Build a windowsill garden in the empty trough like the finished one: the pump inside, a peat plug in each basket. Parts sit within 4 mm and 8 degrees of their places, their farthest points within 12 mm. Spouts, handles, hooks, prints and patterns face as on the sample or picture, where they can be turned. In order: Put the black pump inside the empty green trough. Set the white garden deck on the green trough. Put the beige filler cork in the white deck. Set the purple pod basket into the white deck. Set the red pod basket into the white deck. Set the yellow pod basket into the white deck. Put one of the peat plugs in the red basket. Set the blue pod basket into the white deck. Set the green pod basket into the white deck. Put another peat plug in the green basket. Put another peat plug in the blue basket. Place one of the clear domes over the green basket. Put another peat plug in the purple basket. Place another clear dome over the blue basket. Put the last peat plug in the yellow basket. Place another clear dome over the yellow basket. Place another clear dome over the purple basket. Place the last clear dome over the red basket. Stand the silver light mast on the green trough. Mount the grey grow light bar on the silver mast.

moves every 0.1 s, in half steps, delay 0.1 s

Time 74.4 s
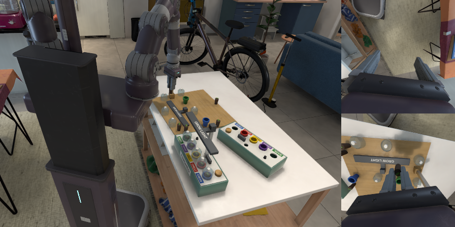C535 R517662538500600500439499579018e505544507 L336627551500600500402500521094e364525507

R606498415498512498500
R609502413498512498500
R608502417498512498500
R608502415498512500500
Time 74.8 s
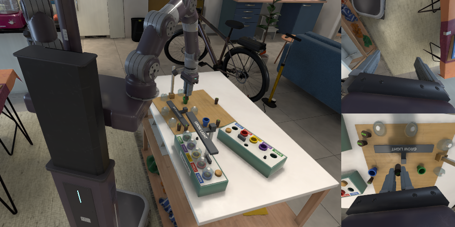C535 R542661519499600500447500585018e520543496 L337627551500600500402500521094e364525507

R608502415498512500500
R608502415498512498500
R608502415498512498500
R608502415500512498500
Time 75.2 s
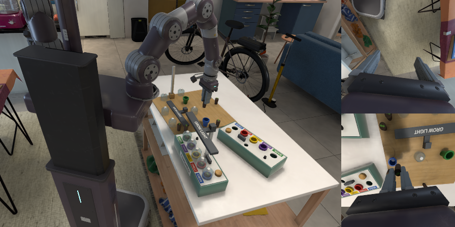C535 R562661504499600500454500589018e534545484 L337627551500600500402500521094e364525507

R609504413500512498500
R606504415498510498500
R606504415498510498500
R606506415498510498500
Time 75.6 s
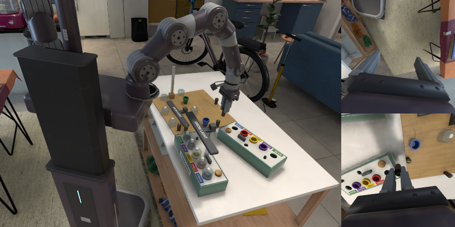C535 R585661487499600500461499592018e545550472 L337627551500600500402500521094e364525507

R600512421498508498500
R590516428500506498500
R565524447500504498500
R533532472
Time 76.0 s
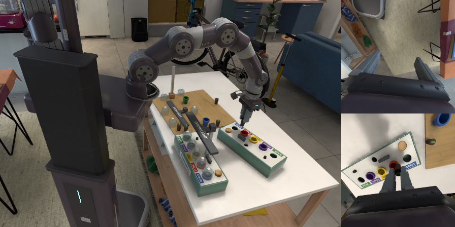C535 R603664473498600500465499594018e553561462 L337627551500600500402500521094e364525507

R510528491498502498500
hold
R498504500
hold
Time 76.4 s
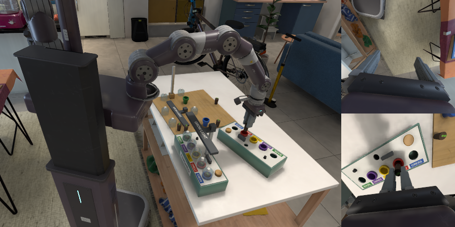C535 R604668472499600500466500594018e555564462 L337627551500600500402500521094e364525507

hold
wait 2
R496500500
hold
hold
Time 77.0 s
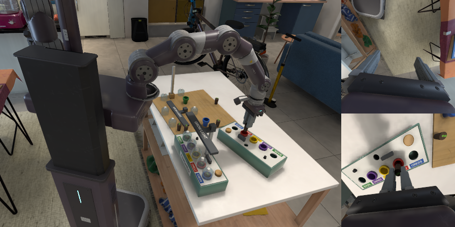C535 R604668472499600500466500594018e555564462 L337627551500600500402500521094e364525507

hold
R498512498
R498526498
R498544498
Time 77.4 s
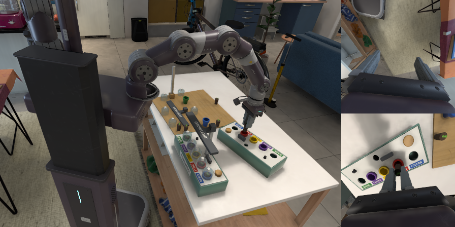C535 R604670472499600500466500594018e555566462 L337627551500600500402500521094e364525507

R498556498
R498544498
R498524498
R500508500
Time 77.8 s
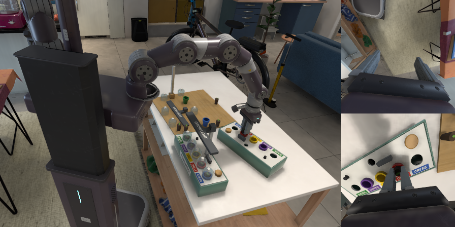C535 R604679471499600500466500594018e557573463 L337627551500600500402500521094e364525507

hold
hold
hold
R498502498500500500517
hold
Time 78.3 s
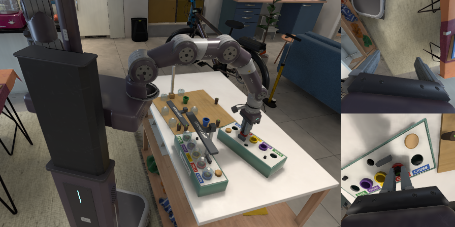C535 R604679472499600500466500594018e557573463 L337627551500600500402500521094e364525507

hold
hold
R498492498
R498476498
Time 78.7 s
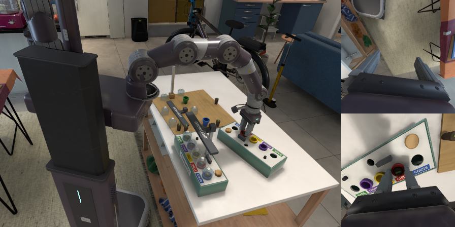C535 R604679472499600499466500594035e557572463 L337627551500600500402500521094e364525507

R488466507502506500500
R469466522504516502500
R442472541504532506500
R417484560505552512500
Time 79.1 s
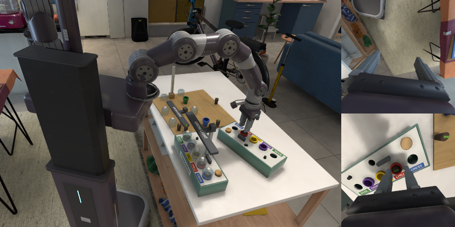C535 R600673475498600501474498597035e554564465 L337627551500600500402500521094e364525507

R402492571507566516500
R398498571507572518500
R400502571505572520500
R400508573503570522500
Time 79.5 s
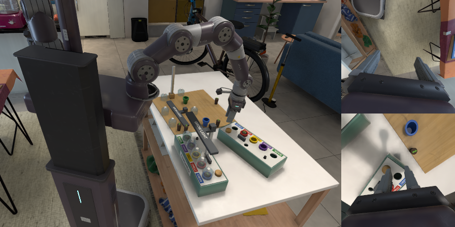C535 R577671492489599509528495596035e548557473 L337627551500600500402500521094e364525507

R404518567503564520500
R423528556501550516500
R448536537501532512500
R475538517502516506500
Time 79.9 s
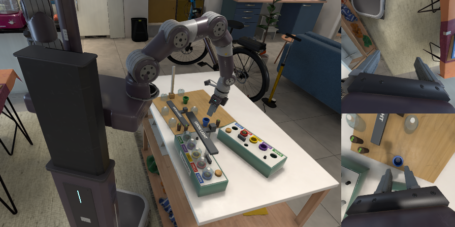C535 R561676504482597514561500579035e544559481 L337627551500600500402500521094e364525507

R492530504
R498516498
hold
hold
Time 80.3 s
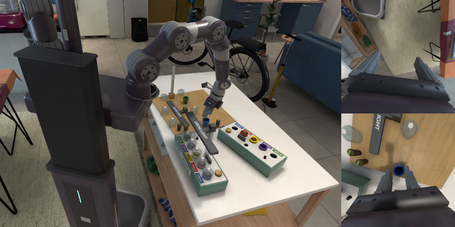C535 R560680504481597515563500578035e545562481 L337627551500600500402500521094e364525507

hold
R500500498500500500514
hold
R500502498
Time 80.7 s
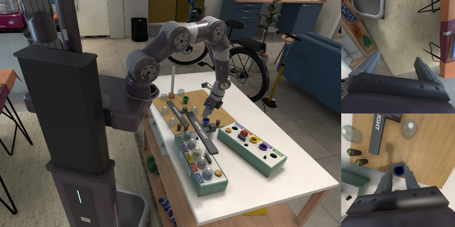C535 R560679504481597515563500578049e545562481 L337627551500600500402500521094e364525507

hold
R500508500
R500522500
R500530498
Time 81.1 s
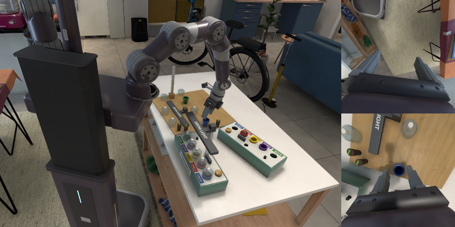C535 R560680504481597515563500578049e545564482 L337627551500600500402500521094e364525507

R498532498
R500526498
R498520498
R500512498
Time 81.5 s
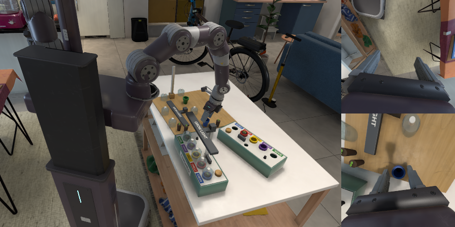C535 R560686504481597515563501578049e547568482 L337627551500600500402500521094e364525507

hold
hold
R498502498
hold
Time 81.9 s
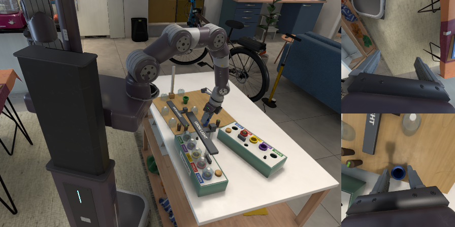C535 R560687504481597515563500578049e547569482 L337627551500600500402500521094e364525507

R498502498500500500488
hold
R500500500
R500500500500500500497
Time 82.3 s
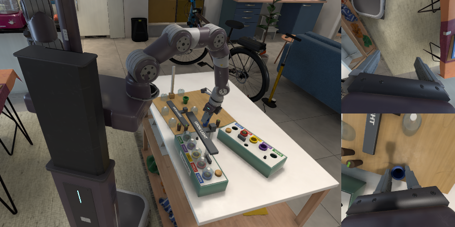C535 R560687504481597515563500578038e547569482 L337627551500600500402500521094e364525507

hold
R498502498500500500496
R498492498500500500509
R500476498
R504452496500512500500
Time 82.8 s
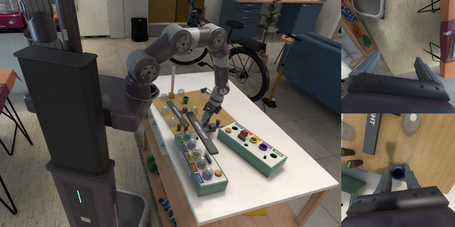C535 R560686504481597515563501578037e546567482 L337627551500600500402500521094e364525507

R508426492500530500500
R521416487500544502500
R539422478500552502500
R558440467500556500500
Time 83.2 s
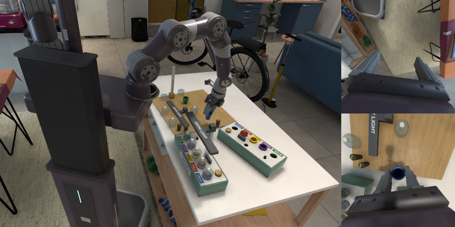C535 R564671503485597519580501560038e543553476 L337627551500600500402500521094e364525507

R572462458500560500500
R589482450500566500500
R597498443500570500500
R595508441500564498500
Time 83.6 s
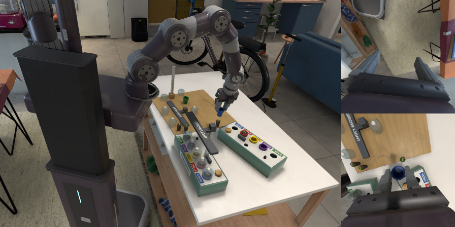C535 R580663494494597524598501518038e547552467 L337627551500600500402500521094e364525507

R583518448500550498500
R556526465500532498500
R527532483498516498500
R506528496
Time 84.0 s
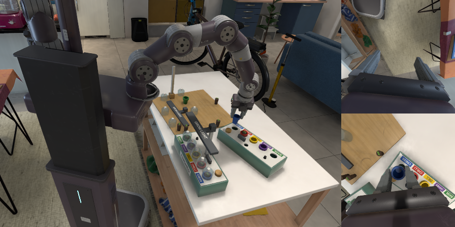C535 R595667484502597524599501486038e552558462 L337627551500600500402500521094e364525507

hold
hold
hold
R498502498
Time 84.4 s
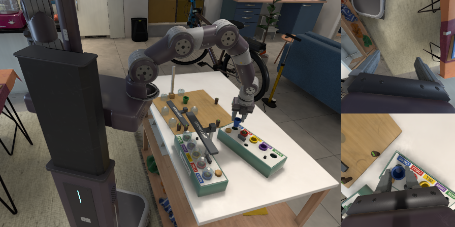C535 R596670484503597523599500485038e552559462 L337627551500600500402500521094e364525507

hold
R498504498
R498512500
R498524500502500500500
R498542500
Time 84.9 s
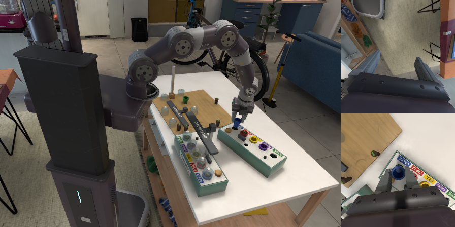C535 R595671484503597523599501485038e553562462 L337627551500600500402500521094e364525507

R500556498
R500546498
R500524498
hold
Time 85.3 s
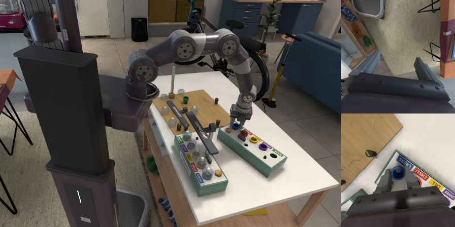C535 R596681484503597524599501485038e555569463 L337627551500600500402500521094e364525507

R498502498
hold
hold
R498500500500500500511
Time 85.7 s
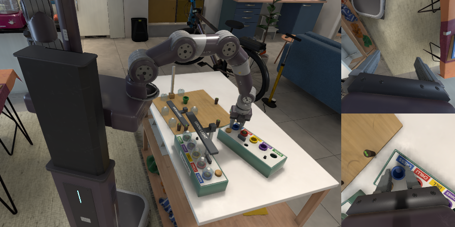C535 R596681484503597524599501485038e555569463 L337627551500600500402500521094e364525507

hold
hold
hold
R500498498
R498486498
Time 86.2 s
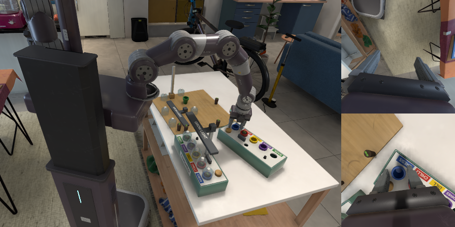C535 R596681484503597524599501485049e555569463 L337627551500600500402500521094e364525507

R496474504500498500500
R488470529498488496500
R479474559496476492500
R467480588493458488500
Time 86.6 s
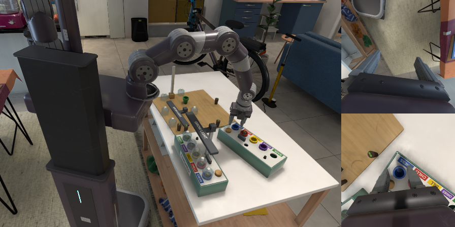C535 R594676489503597523600499491049e552563467 L337627550500600500402500521094e364525507

R457488606489446483500
R446494611487436481500
R440498609487432481500
R437500601487430483500
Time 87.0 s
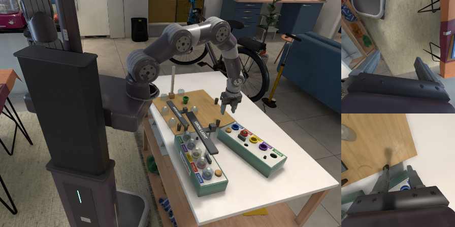C535 R585673511507598517594488533049e544560484 L337627551500600500402500521094e364525507

R435500595487430485500
R429500589485430487500
R426500584485430487500
R418502582485430487500
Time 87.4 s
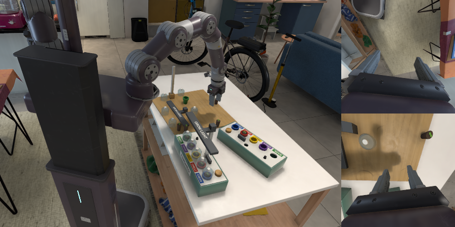C535 R570673531511599510563485576049e533560499 L337627551500600500402500521094e364525507

R412504582483430489500
R404506577482432491500
R400506571482436493500
R405512559486448495500
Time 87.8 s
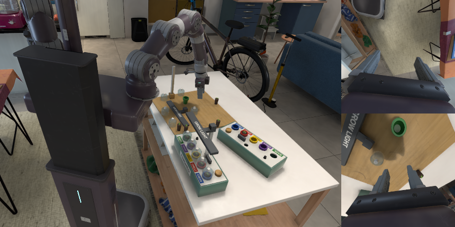C535 R549674550516599503510496599049e518563512 L337627551500600500402500521094e364525507

R419520548490462497500
R451528528494478498500
R482532509498490500500
R498522498
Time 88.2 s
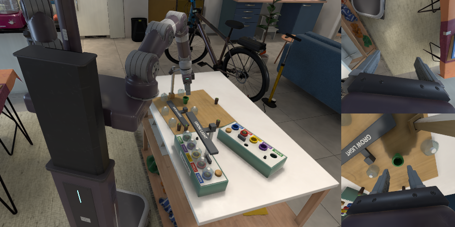C535 R537678557518598500491501600049e510568518 L336627551500600500402500521094e364525506

R502510496
hold
hold
R500514498
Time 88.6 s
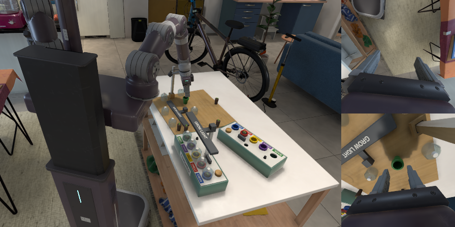C535 R537680557517599501490501600049e511569518 L337627551500600500402500521094e364525506

R502528498
R502532498
R502528498
R500522498
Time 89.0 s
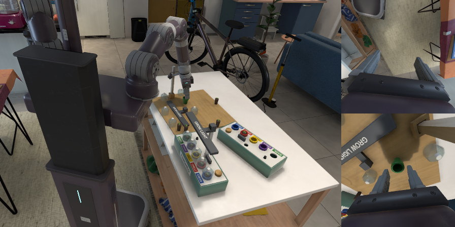C535 R537685557517599501490501600049e511574519 L337627551500600500402500521094e364525507

R500516498
R500510498
hold
hold
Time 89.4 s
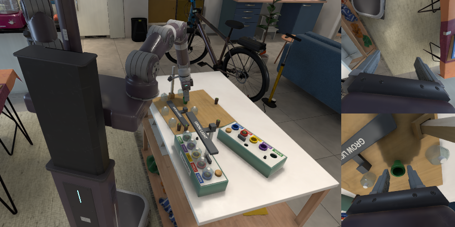C535 R537688557517599501490501600049e511576519 L336627551500600500402500521094e364525506

hold
R500500498500500500488
hold
hold
hold
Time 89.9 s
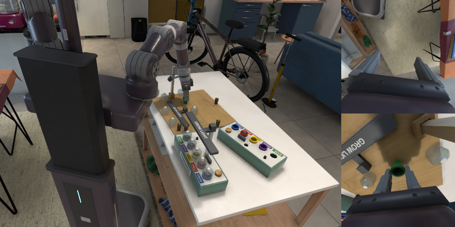C535 R537688557517599501490501600038e511575519 L337627551500600500402500521094e364525507

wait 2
R500492498
R500476498
R507450490
R517424479500502500500
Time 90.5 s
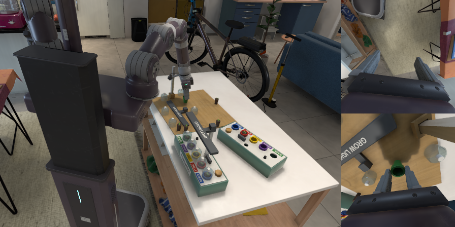C535 R538682557517598501490501600038e511570518 L337627551500600500402500521094e364525506

R534414456500504500500e518410467 Le502500498
R554424429500506500500
R569446409
R577466400498506500500
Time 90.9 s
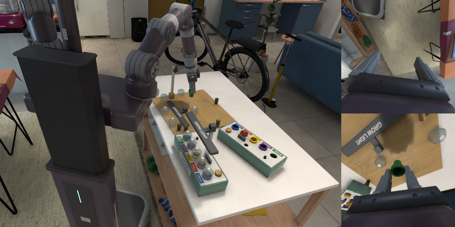C535 R548666544517598501493500600038e517554509 L336627551500600500402500521094e364525506

R581480394498506500500
R582492392498506500500
R581498394498508500500
R581500394498508500500
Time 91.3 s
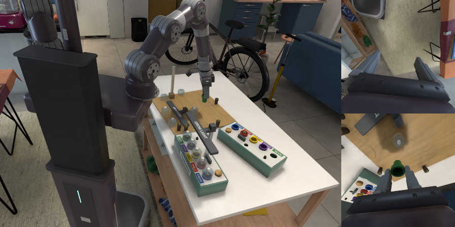C535 R564663522517599500498500600038e529549496 L337627551500600500402500521094e364525506

R582500392498508500500
R582502392498508498500
R582502392498508498500
R584502392500508498500
